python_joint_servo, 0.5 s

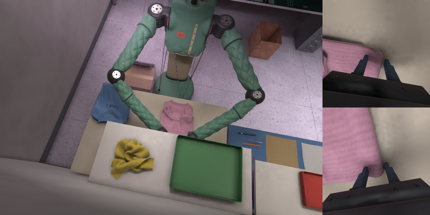R joints 82 23 -109 79 -87 71 -35, 833 -54 21, -14 0 -99, 99 0 -14, 46. L joints 81 34 -106 83 90 -73 -40, 827 173 22, -14 0 -99, 99 0 -14, 46. Torso joints 730. Camera 1159 -45 1434, -38 -3 -93, -18 98 4
right.servo_j([1.426, 0.403, -1.897, 1.375, -1.517, 1.245, -0.606])
right.gripper.move(0.046)
left.servo_j([1.405, 0.585, -1.859, 1.452, 1.576, -1.266, -0.704])
left.gripper.move(0.046)
torso.move(0.730)

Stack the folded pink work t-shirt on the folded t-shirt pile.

right.servo_j([1.414, 0.396, -1.899, 1.358, -1.522, 1.238, -0.613])
left.servo_j([1.393, 0.580, -1.858, 1.438, 1.571, -1.258, -0.711])
